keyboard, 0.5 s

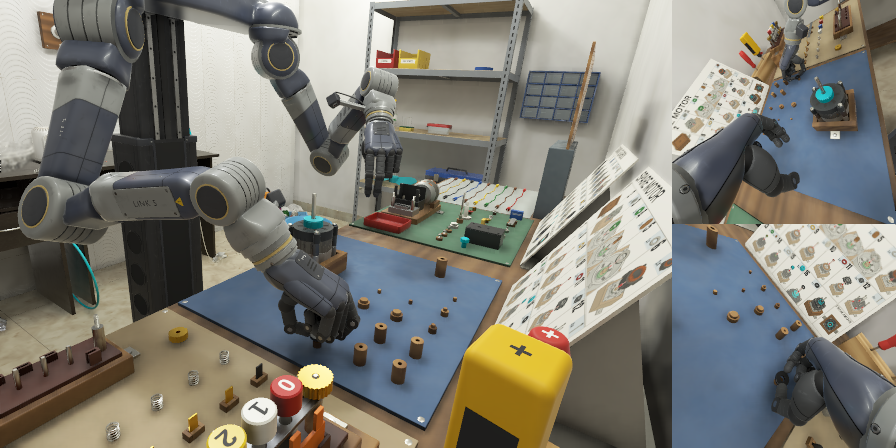R -4 320 452, 1 100 4, 99 0 -13, 9, tips 17 30 107, 18 63 108, 6 44 67, -10 42 59, -22 40 54. L 85 178 802, 0 100 0, -5 0 100, 48, tips 15 -15 124, 24 -78 126, 7 -78 125, -9 -40 66, -21 -39 59. Base. Camera 332, 2 32 95, 100 -6 0

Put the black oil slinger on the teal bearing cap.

R> d1 r3 x3
